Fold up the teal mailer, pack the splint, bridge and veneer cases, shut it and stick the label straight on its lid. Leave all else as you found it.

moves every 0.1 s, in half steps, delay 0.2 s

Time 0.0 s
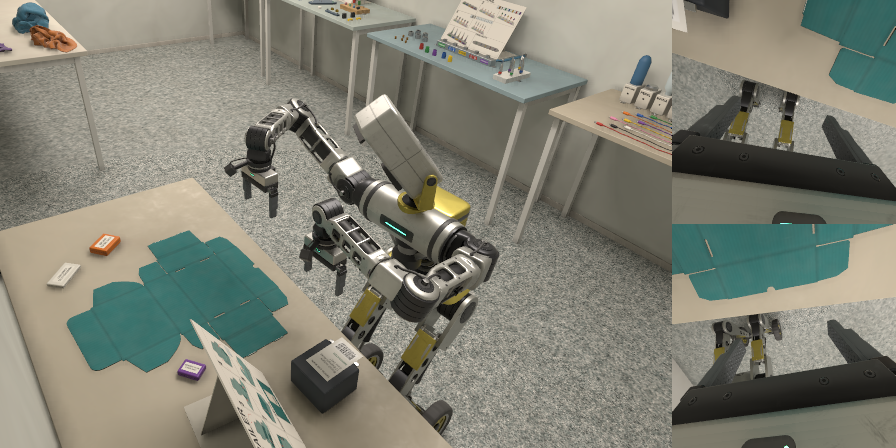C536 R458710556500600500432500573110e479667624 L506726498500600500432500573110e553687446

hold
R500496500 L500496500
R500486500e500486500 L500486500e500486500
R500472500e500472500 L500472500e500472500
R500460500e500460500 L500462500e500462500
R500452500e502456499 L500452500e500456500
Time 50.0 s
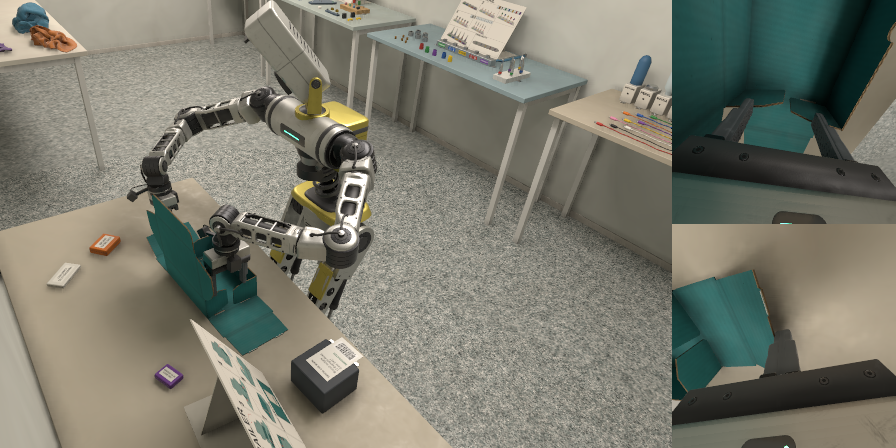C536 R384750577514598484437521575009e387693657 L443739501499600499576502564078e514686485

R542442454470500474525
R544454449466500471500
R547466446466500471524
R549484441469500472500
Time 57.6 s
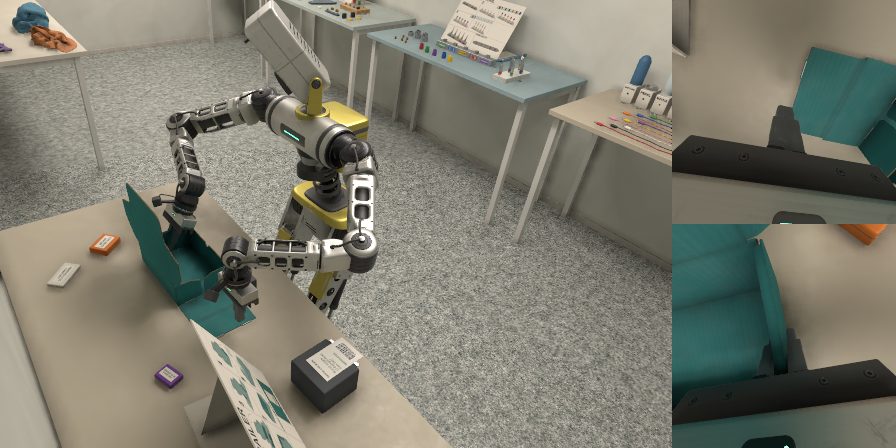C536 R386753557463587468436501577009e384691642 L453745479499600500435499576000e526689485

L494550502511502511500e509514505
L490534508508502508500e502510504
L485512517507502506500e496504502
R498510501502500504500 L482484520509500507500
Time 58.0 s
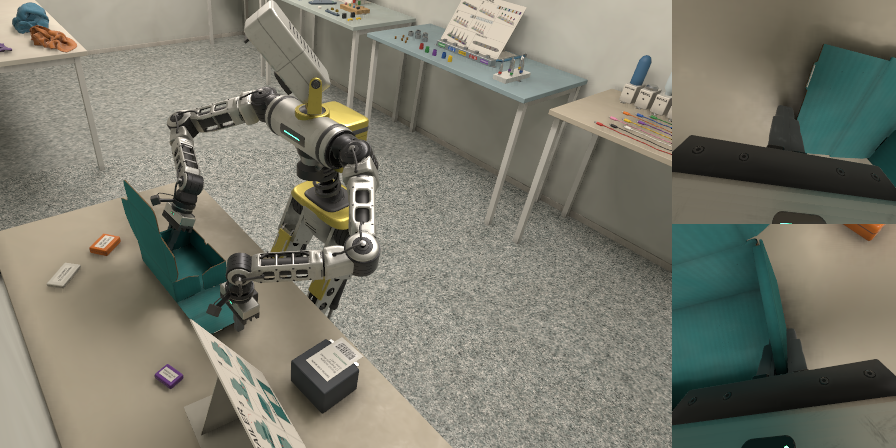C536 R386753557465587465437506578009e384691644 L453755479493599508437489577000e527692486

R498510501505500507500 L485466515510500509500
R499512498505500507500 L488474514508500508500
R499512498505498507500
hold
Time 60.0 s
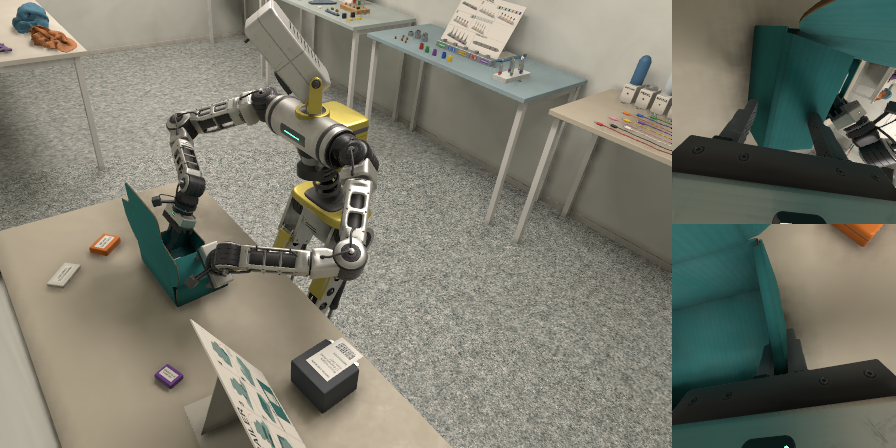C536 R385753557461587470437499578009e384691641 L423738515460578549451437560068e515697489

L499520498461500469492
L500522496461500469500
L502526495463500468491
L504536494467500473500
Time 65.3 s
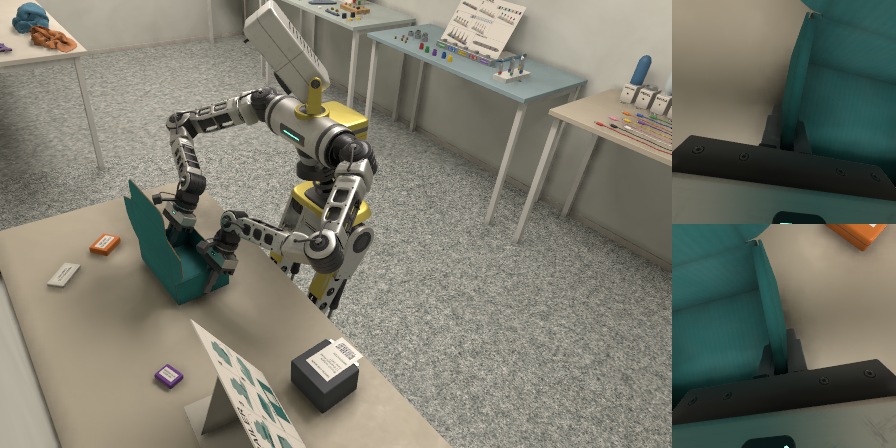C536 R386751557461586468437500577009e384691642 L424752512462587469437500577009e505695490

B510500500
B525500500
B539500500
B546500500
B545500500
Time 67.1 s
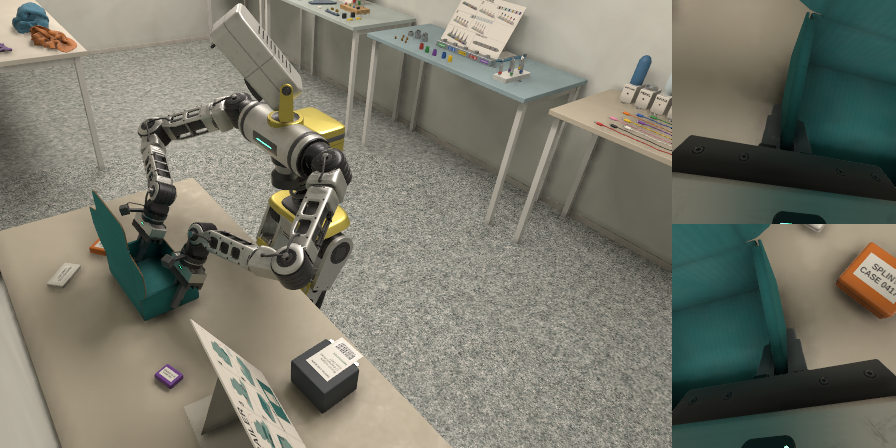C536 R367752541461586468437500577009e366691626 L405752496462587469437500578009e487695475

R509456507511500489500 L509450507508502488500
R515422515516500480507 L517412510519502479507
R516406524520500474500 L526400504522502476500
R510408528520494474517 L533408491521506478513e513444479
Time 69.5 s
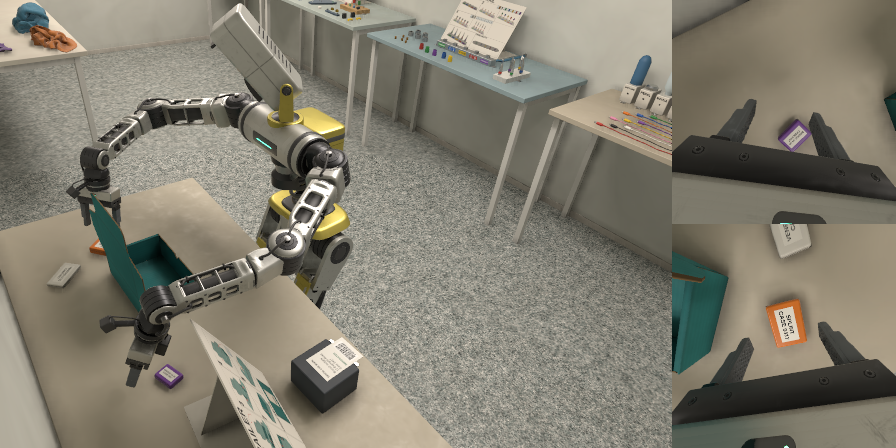C536 R339738559496599483403500524087e364679637 L404738431466594501502500600071e482681472

L501500502
R501500502
hold
hold
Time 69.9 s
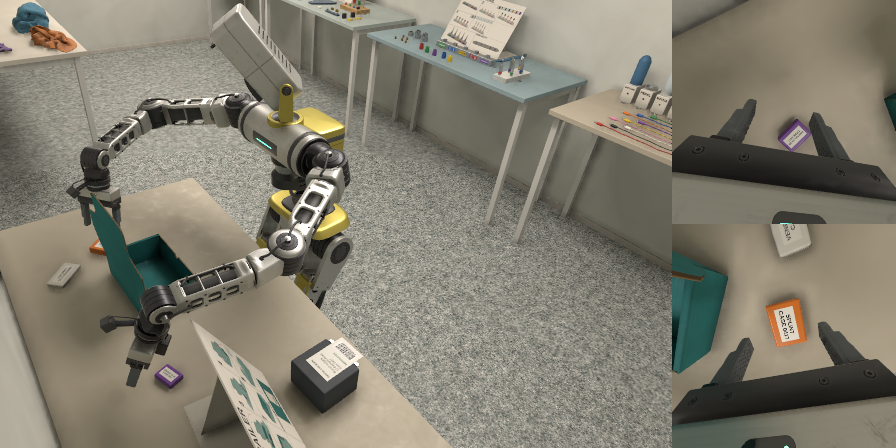C536 R339738559496599483403500524087e364679637 L404738432466594501502500600071e483682472

R496538500500498500500
R493576499500496500496
R496588500
R499574498498500501496
R500542500499500503497
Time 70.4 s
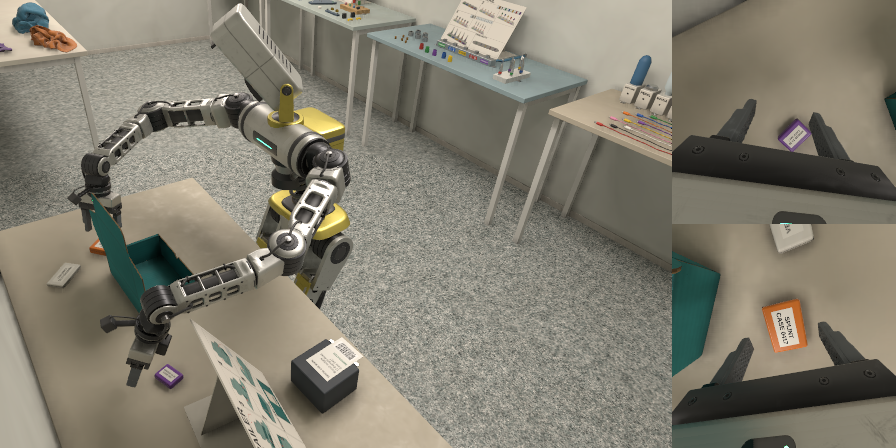C536 R339748559497599483403500522083e364684635 L404738432466594501502500600071e483682472

R500514500
R500500500500500500500
R500500500500500500496
R500500500
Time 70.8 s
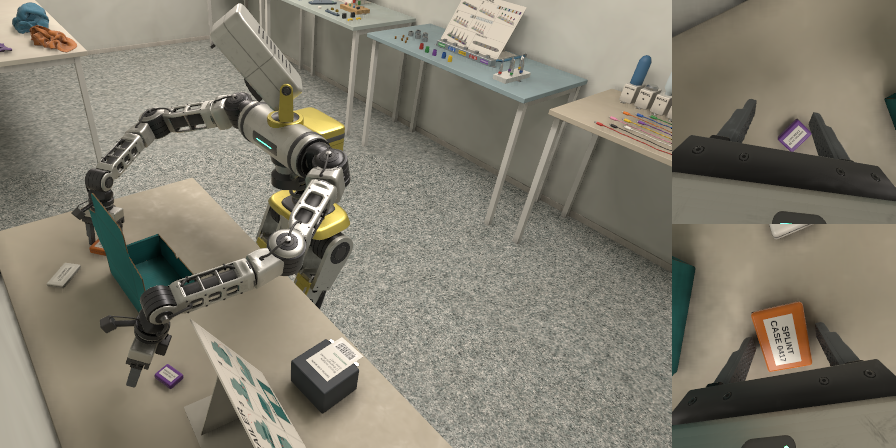C536 R339756559496598483403500522080e365686635 L404738432466594501502500600071e483682472

R500500500500500500496
hold
R500500500500500500496
Re497492499
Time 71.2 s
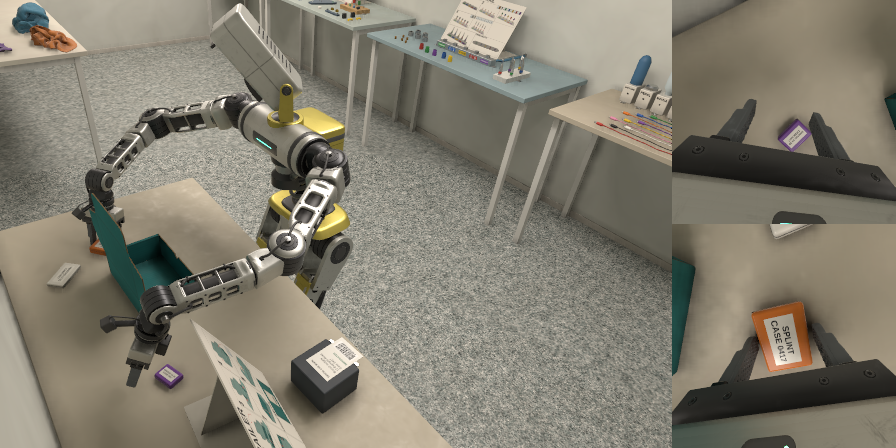C536 R339756559496598483403500522072e365686635 L404738432466594501502500600071e483682472

R500500500500500500496
R500498500
R500500500500500500496
R500500500
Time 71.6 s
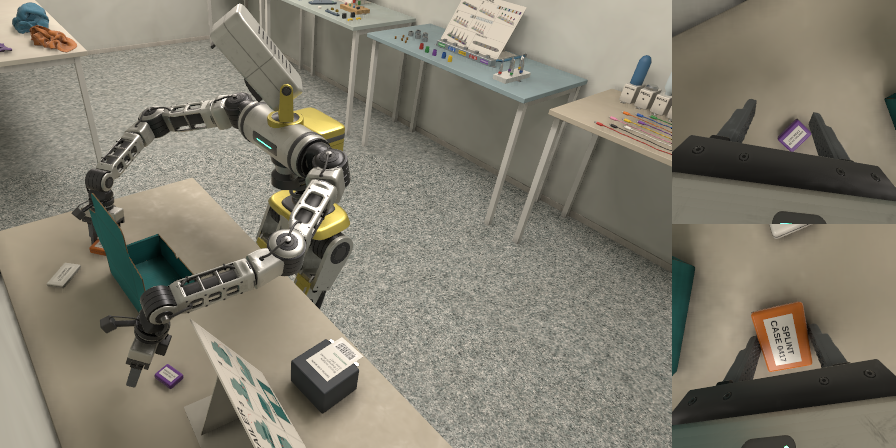C536 R339756559496598483403500522064e365685635 L404738432466594501502500600071e483682472

R500500500500500500496
hold
R500500500500500500496
hold
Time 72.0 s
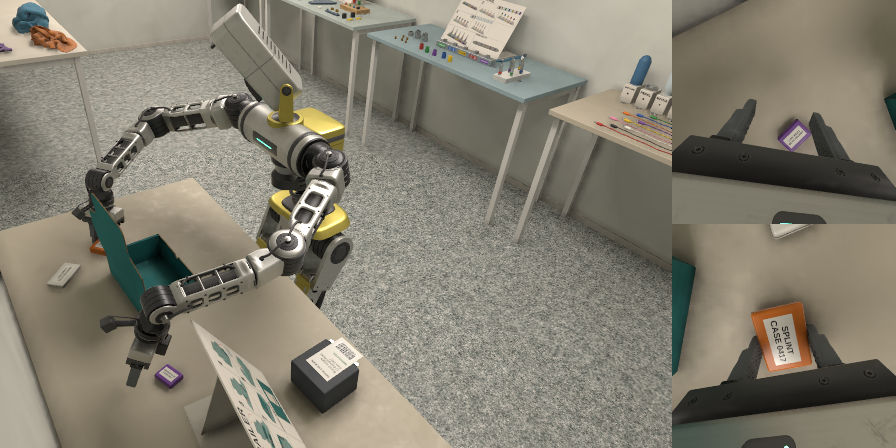C536 R339756559496598483403500522057e365685635 L404738432466594501502500600071e483682472

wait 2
R503460501
R507420506500502500500
R522402517500508500500
R539408527501514497500
R553420523501520497500
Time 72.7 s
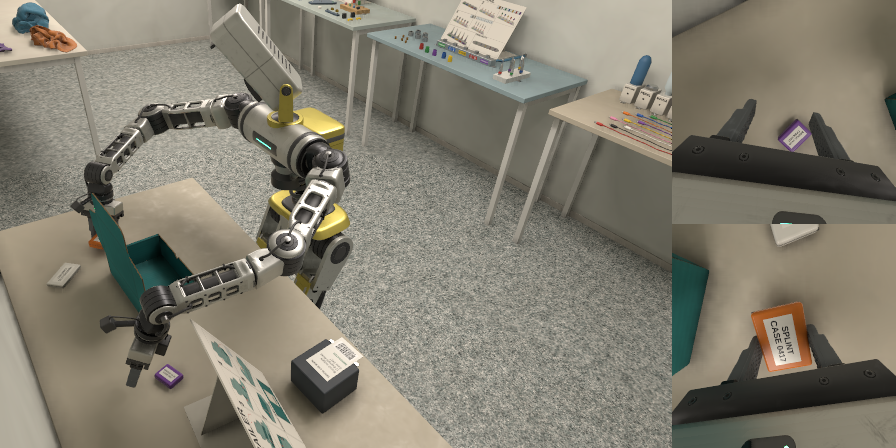C536 R340745560495598483403499524057e364680639 L404738432466594501502500600071e483682472

R562436509500524500500
R566462472500524500500
R564484436501522497500e488496440
R564498415501522497500e488502414
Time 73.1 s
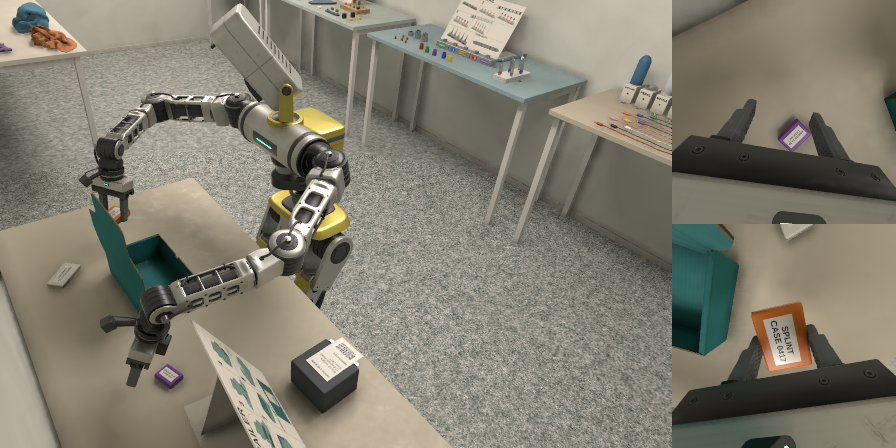C536 R351729563492598484408499538057e364676642 L404738432466594501502500600071e483682472

R564504408500522500500e494508403
R566504408500522500500e502510395
R565504406498522501500e509508397
R565504406498522501500
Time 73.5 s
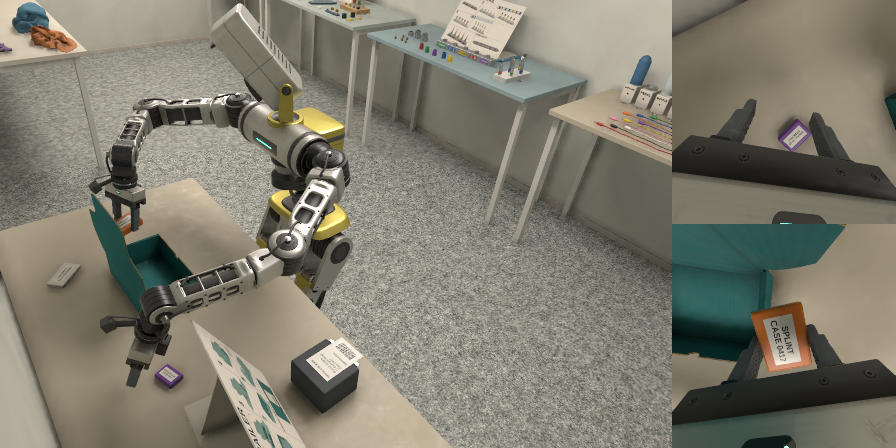C536 R365729545491599486415500553057e363677622 L404738432466594501502500600071e483682472

R566504408500522500500
R566502408500522500500
R564504408498522501500
R564504408498522501500
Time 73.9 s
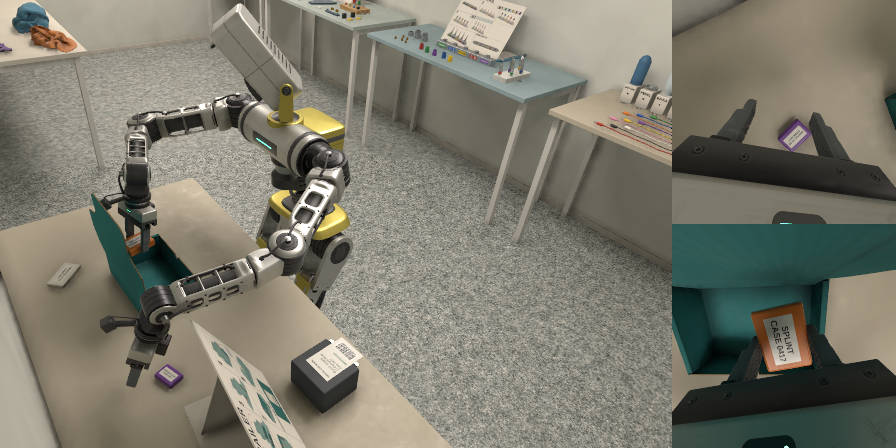C536 R377729527489599487424500565057e366678604 L404738432466594501502500600071e483682472

R560504414500520500500e557494409
R539502447500512500500
R514500481
hold
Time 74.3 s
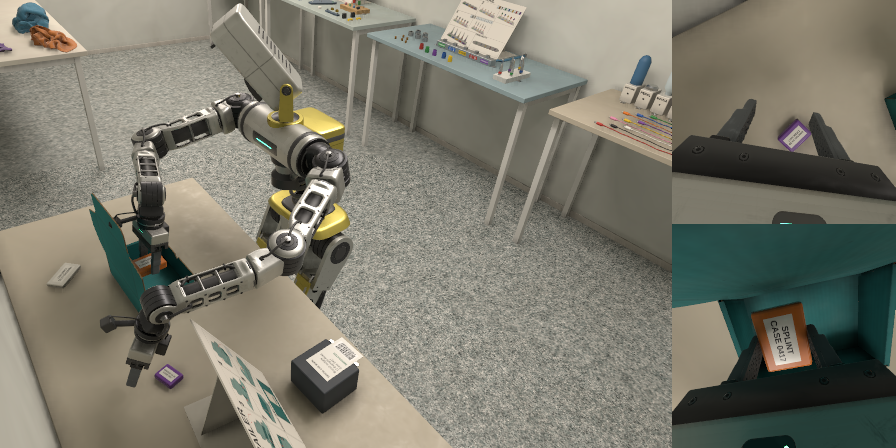C536 R391730507487599490435499576057e377679582 L404738432466594501502500600071e483682472

hold
hold
hold
R494540496
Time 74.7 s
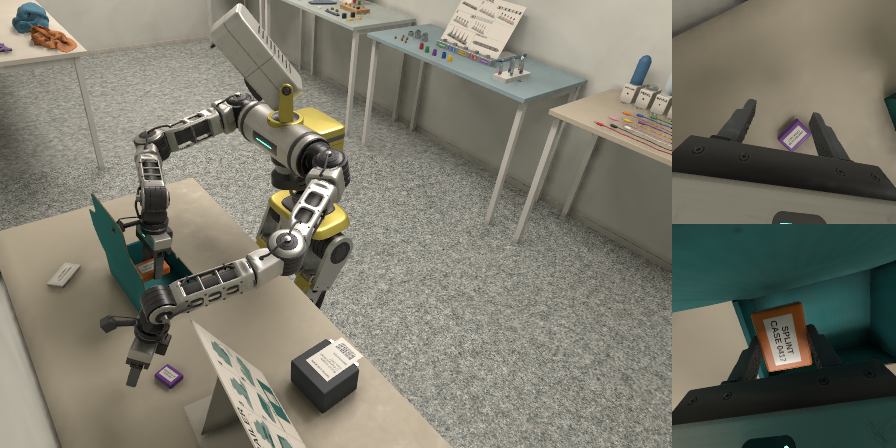C536 R393730505486598489437500577057e379678580 L404738432466594501502500600071e483682472

R488580492
R487598490
R487590490
R493570494
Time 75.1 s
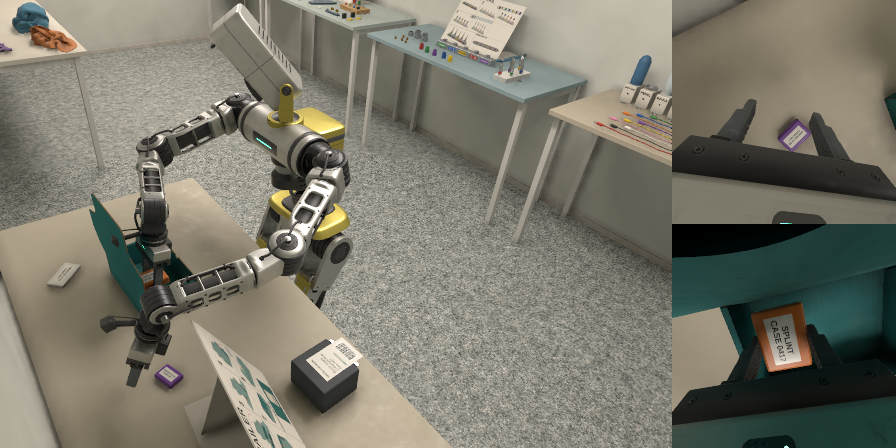C536 R390744504487599490437499578057e381685579 L404738432466594501502500600071e483682472

R497546499498500501508
R500522500
R500506500500500500510
R500500500500500500509
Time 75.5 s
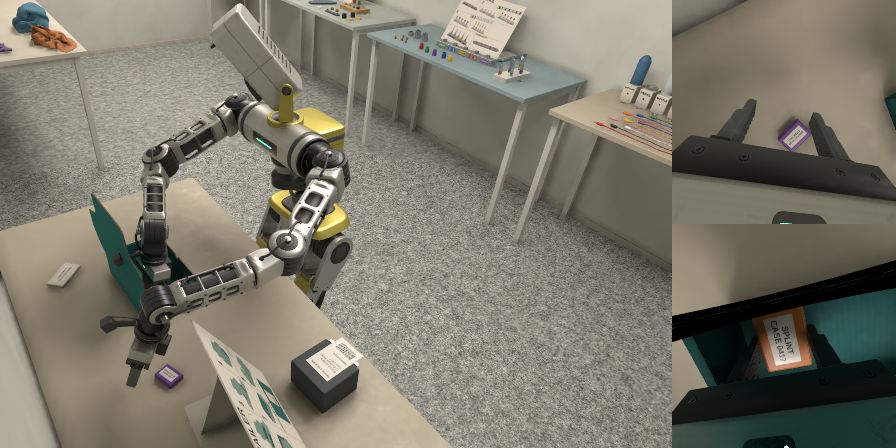C536 R390755503486598489437500577057e384691579 L404738432466594501502500600071e483682472

hold
hold
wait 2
R504446505e484470504 L513500510501474497508
R508394508e474446506 L527500517502446495510
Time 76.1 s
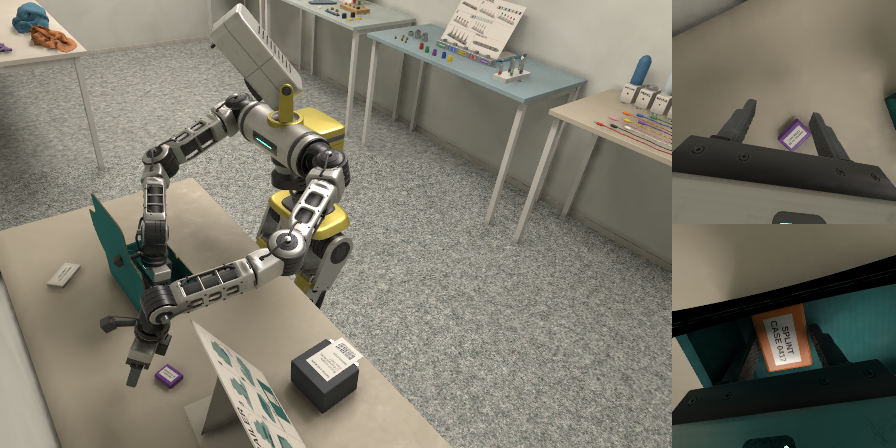C536 R390755503486598489437500577066e384691579 L404738432466594501502500600071e483682472

R507374512e472440512 L533500521502434495500
R501390523500498500503e473450518 L531502522504432494500
R473428550498490501500e456468551 L531502522505432496500
R449466580498484501503e443488587 L533500523505434496500
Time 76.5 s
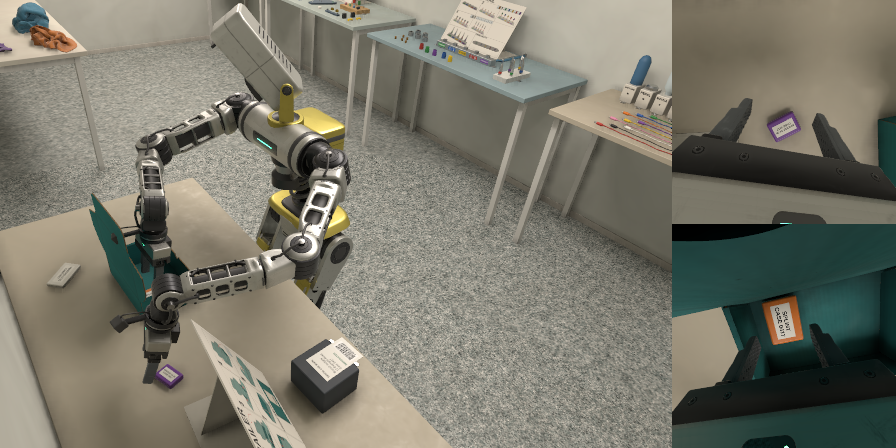C536 R391735505486598488437500577067e379682580 L410738435471595490465500594081e491682469

R433490599496480502500e440498612 L533500523504434494500
R428498604496478502504e449498621 L531500522504438494500
R427502606496478502500e461498625 L519500514503460497500
R428502604497480503500e473496628
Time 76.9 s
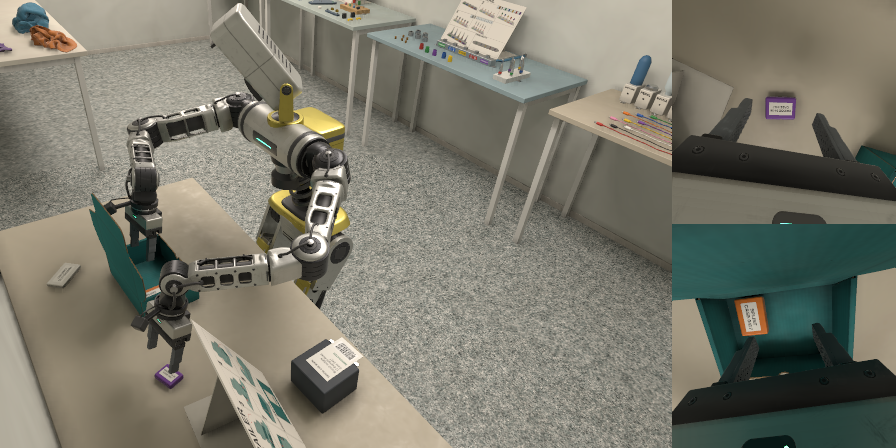C536 R378727525487598483426501567076e366678604 L417738440483596480422500562081e497681468

R427502600497480503500 L500500500500498500500
R423502591496478502504
R410506566496478502500
R394508538496478502500
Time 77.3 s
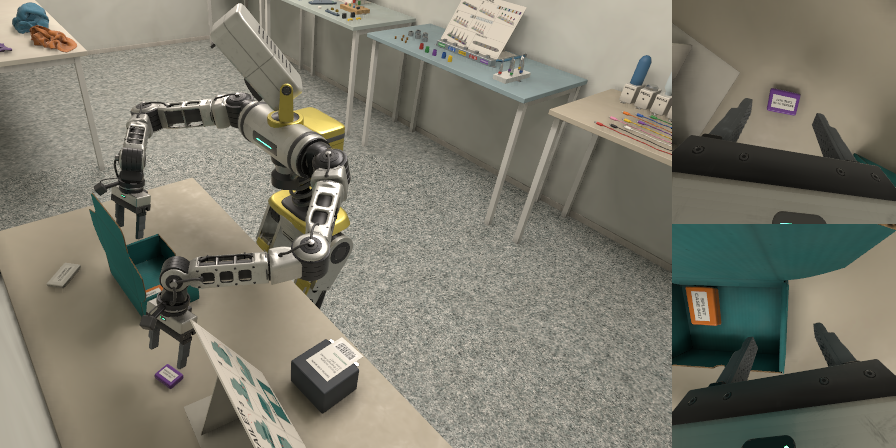C536 R362728547488597478416502555080e363677631 L418738441485597479418500557081e497681468

R382510514496480502500
R379512496495480504500
R389514479495478504500
R405516459495478504500e495502437
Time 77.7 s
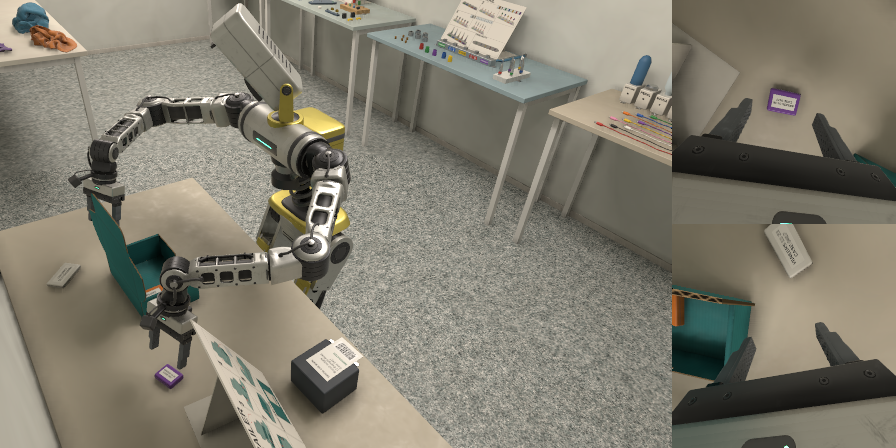C536 R341729552490596474410502543080e363677637 L418738441485597479418500557081e497681468

R438520428495478504500
R468522398495478504500
R490524387497480503500
R498522390495482504500
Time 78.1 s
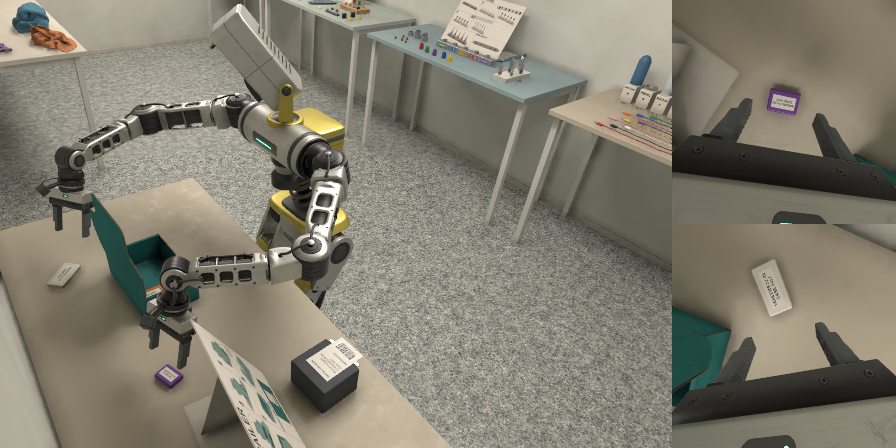C536 R324733541493595469404502527080e363678624 L418738441485597479418500557081e497681468

R500516418497486503500
R502508458499494503500
hold
hold
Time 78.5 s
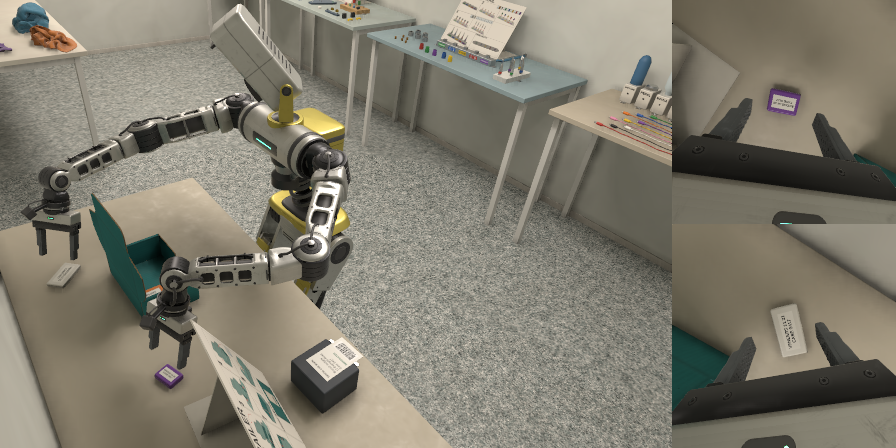C536 R323738522496594466401501516080e369680597 L418738441485597479418500557081e497681468

hold
hold
L497540499
L493578499499498498496
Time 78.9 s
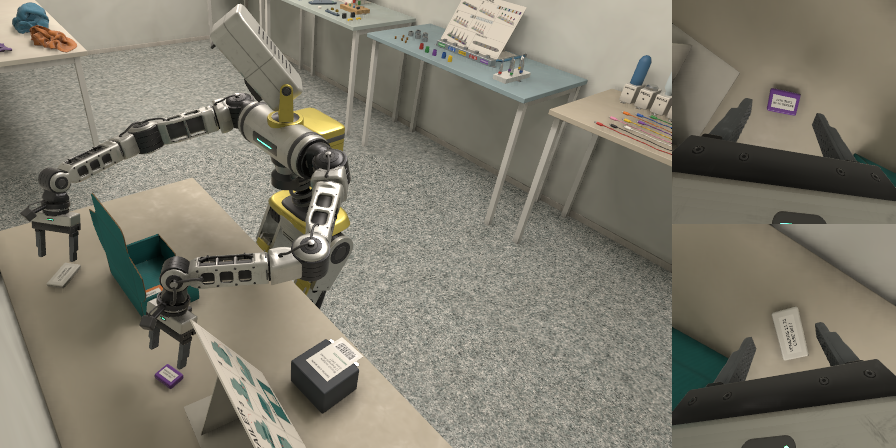C536 R323737521495594466401500516080e369680597 L418738441485597479418500557081e497681468

L496588500e483530511
L496572502e489522509
L500542500
L500514500
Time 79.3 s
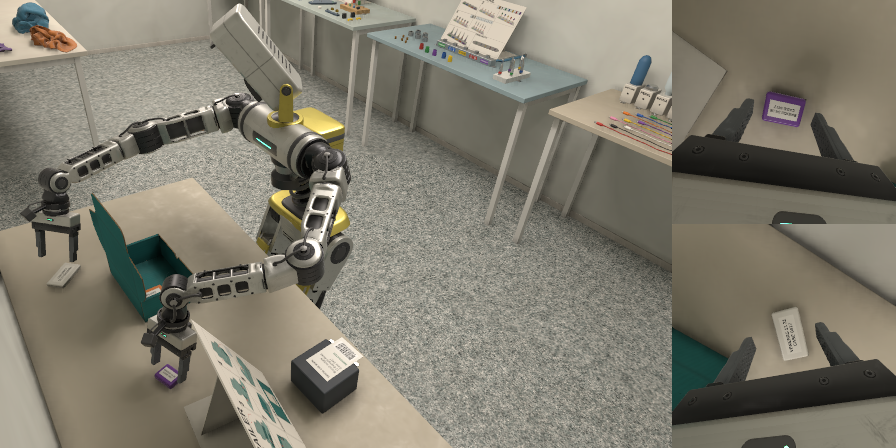C536 R323737521495594466401500516080e369680598 L417752441486597479417501556077e494686470

hold
L501498502500500500496
L500500500
L500500500500500500496
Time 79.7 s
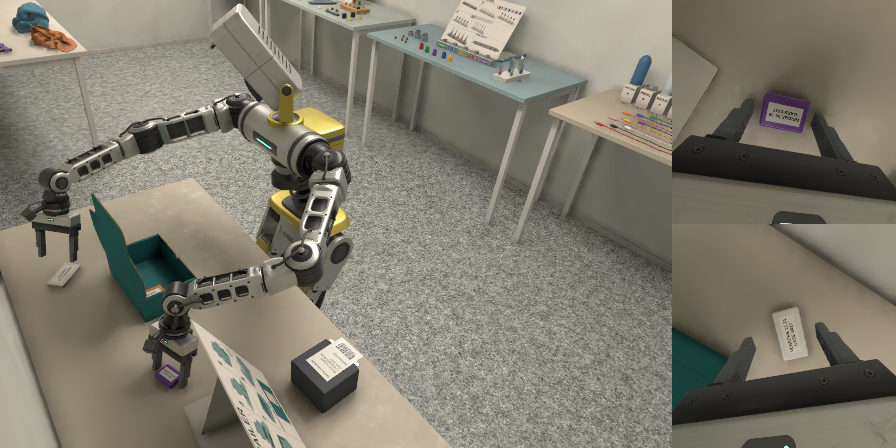C536 R323737521495594466401500516080e369680597 L417756441486597479417501556074e493688470

L500500500
L500500500500500500496
hold
L500500500500500500496
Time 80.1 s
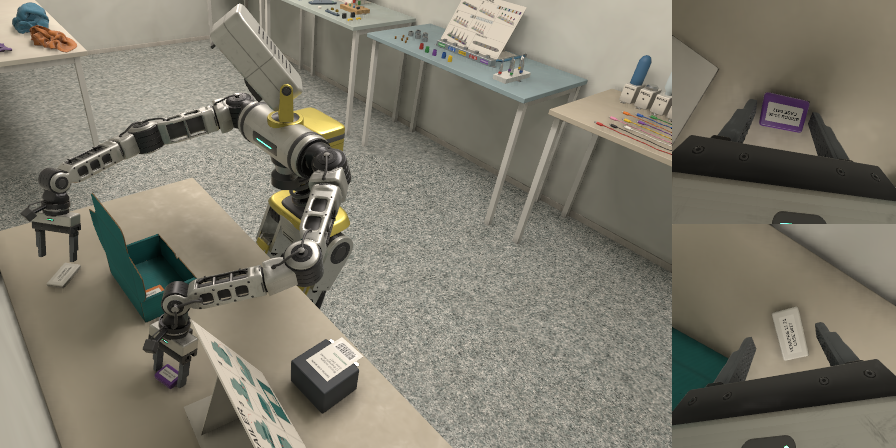C536 R323737521495594466401500516080e369680597 L417756441486597478417501556066e493688470

hold
L500500500500500500496
hold
L500500500500500500496
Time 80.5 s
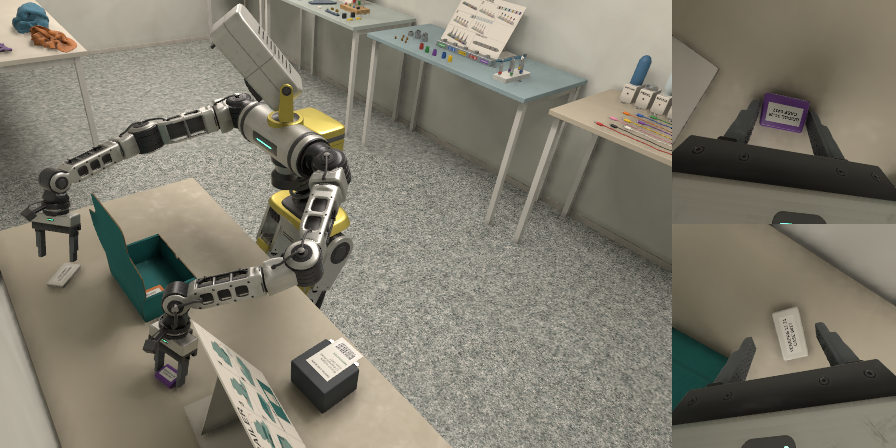C536 R323737521495594466401500516080e369680597 L417756441486597478417501556058e493688470

hold
L500500500500500500496
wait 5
L500498500
hold
hold
hold
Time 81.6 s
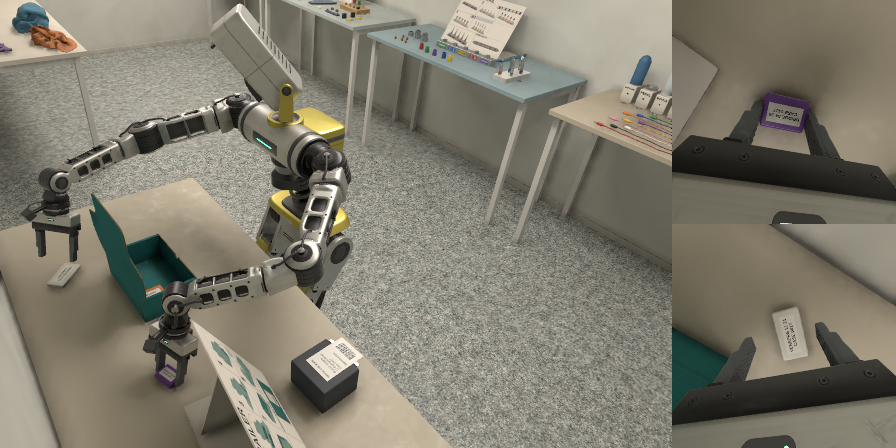C536 R323737521495594466401500516080e369680597 L417756441486597479417501556055e493688470

L501460502
L504424509
L513416536502504499500
L521430567502508499500
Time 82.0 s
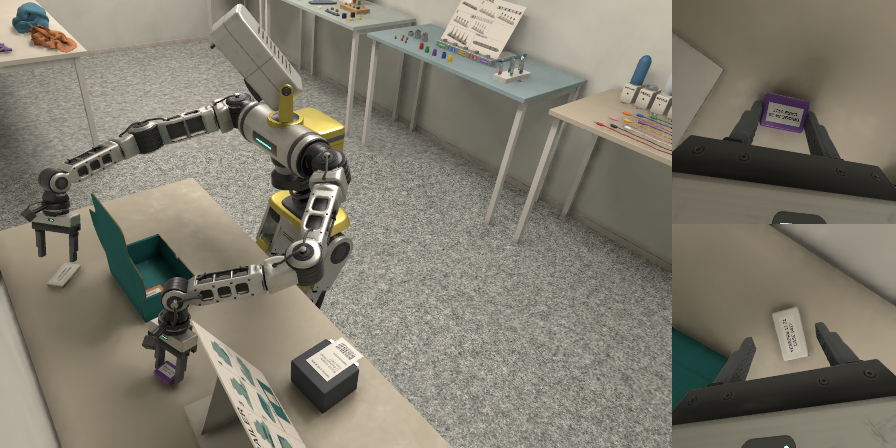C536 R323737521495594466401500516080e369680597 L418748442486597478417500556055e495685469

L528440588502510499500
L532448602503510497500e536478494
L527454606505510496500e522480495
L514462607505510496500e499488498
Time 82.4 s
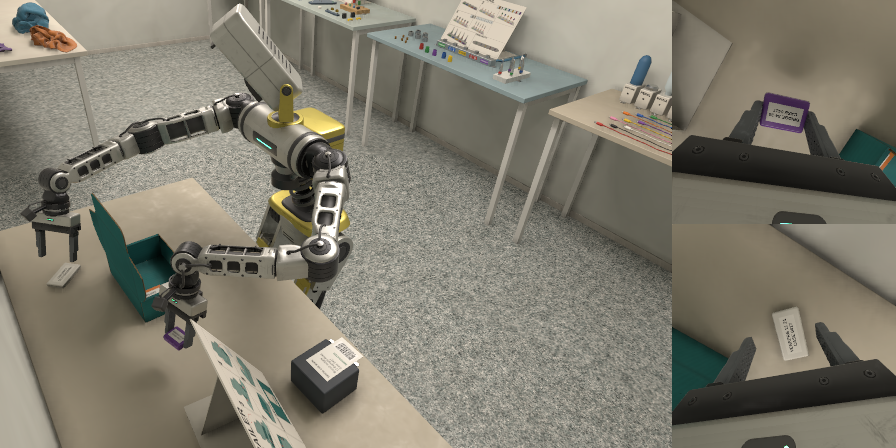C536 R323737521495594466401500516080e369680597 L423734459485597480421500561055e504680467

L489478604503510497500e470500502
L464490602503510497500e440504506
L449500601503510497500e420508512
L443504602504510498500
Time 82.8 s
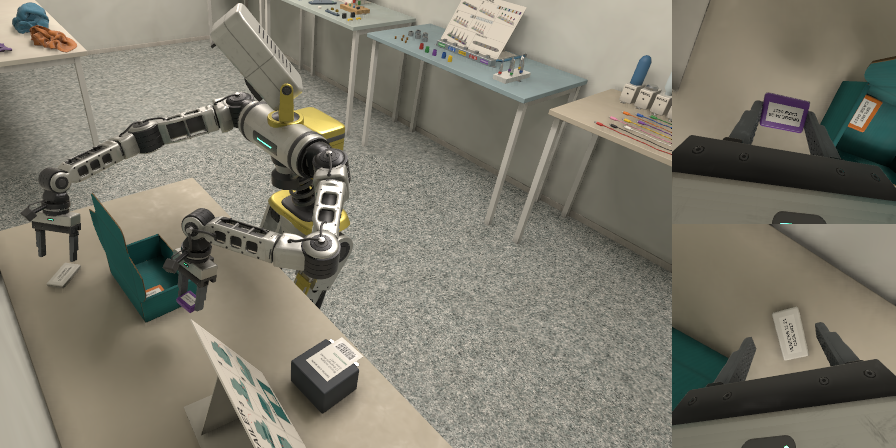C536 R323737521495594466401500516080e369680597 L422728481486598483426501567055e498679468

L442506600502510499500
L441506598502510499500
L443504597504510498500
L444504599504510498500
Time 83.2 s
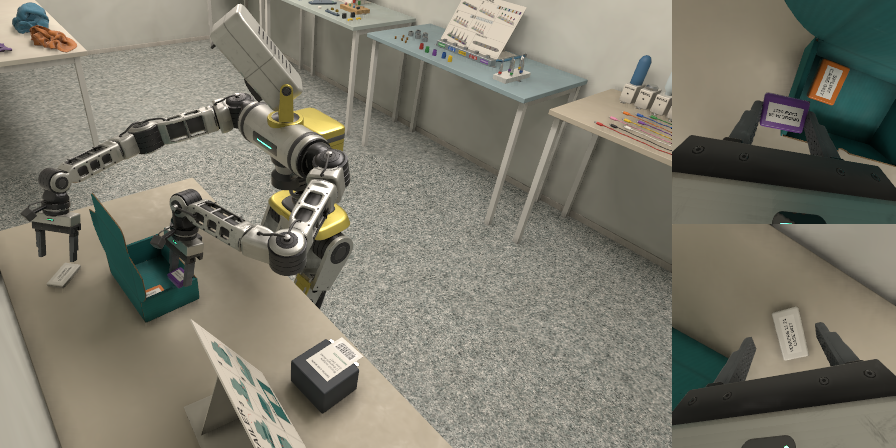C536 R323737521495594466401500516080e369680597 L411729500486598485430501572055e484681471

L444506599502510499500e416500552
L445506592502510499500
L466502558
L489500520
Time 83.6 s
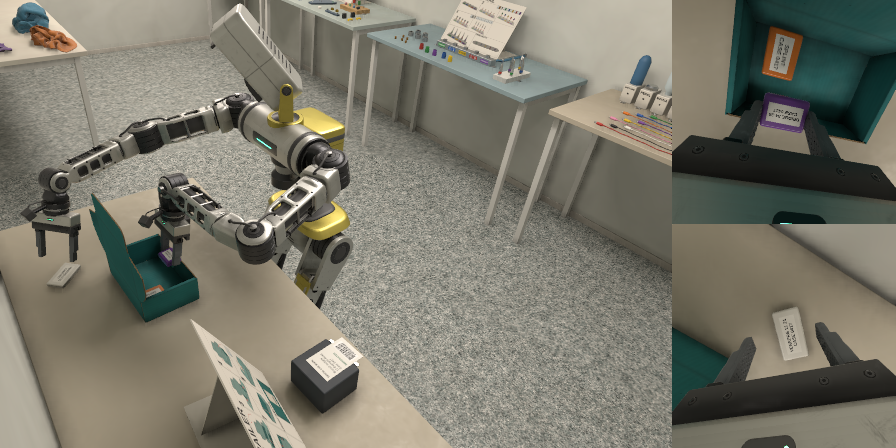C536 R323737521495594466401500516080e369680597 L398730524487598488436501577055e461682485

hold
hold
L497540497
L493582494
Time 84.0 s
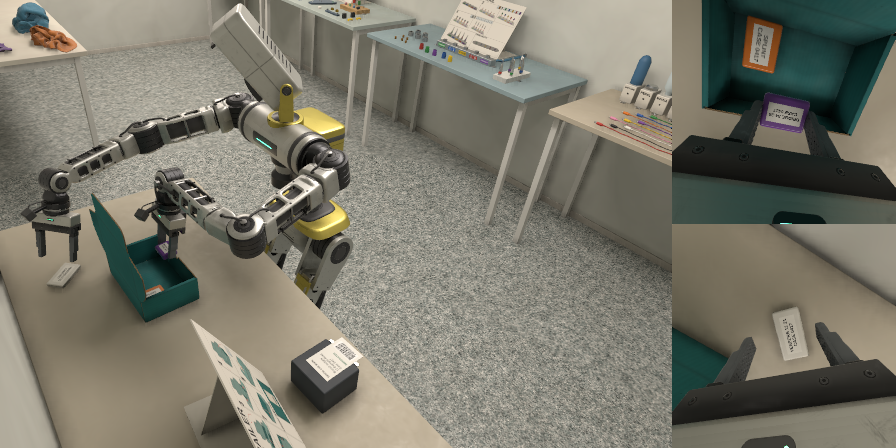C536 R323737521495594466401500516080e369680597 L397730526487598489437500578055e459683486

L491600495
L491592495
R500500500 L495568498
L497544499500500500508
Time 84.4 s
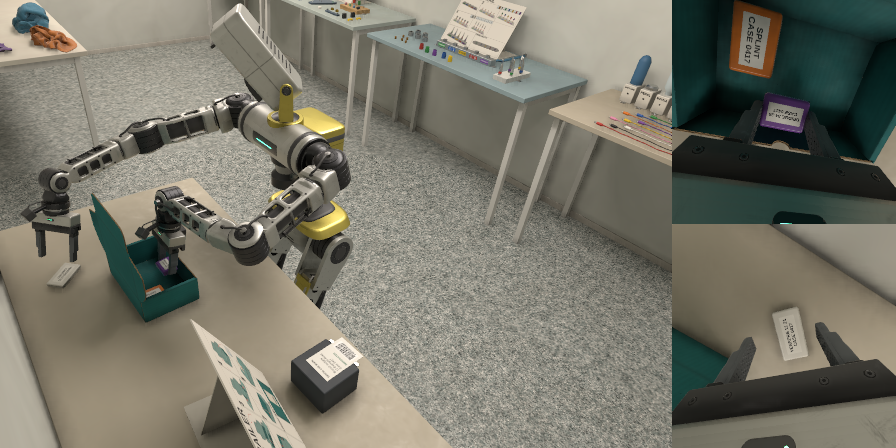C536 R323737521495594466401500516080e369680597 L395747525487599489437500577055e460689488

L500522500
L500506500500500500510
L502502499500500500508
hold
